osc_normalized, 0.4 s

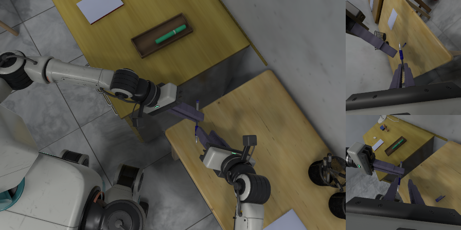R 315 -384 153, 51 42 -75, 7 -89 -45, 34. L 364 -351 126, -1 -79 -61, -23 60 -77, 8. Camera 141 -329 1022, 23 6 -97, 24 -97 0

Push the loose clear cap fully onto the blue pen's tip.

[-0.134, -0.410, -0.194, -0.335, -0.057, -0.250, 0.36, 0.002, 0.001, 0.003, 0.000, 0.000, 0.000, 1.00]
